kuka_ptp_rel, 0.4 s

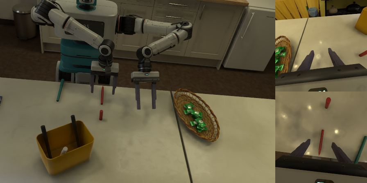R joints 122 -14 -117 77 -49 68 -105, 392 121 947, 0 0 -100, 0 -100 0, 96. L joints 123 70 -124 127 -126 64 -104, 532 329 986, 70 11 -71, 15 -99 0, 64. Torso joints 331. Camera 1457 103 1855, -76 14 -64, 6 99 15

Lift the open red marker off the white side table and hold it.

R: PTP_REL {A1 -0.59, A2 -0.28, A3 -0.37, A4 -0.04, A5 -0.36, A6 -0.53, A7 0.16}
L: PTP_REL {A1 0.00, A2 -0.11, A3 0.00, A4 -0.09, A5 0.07, A6 -0.02, A7 0.00}
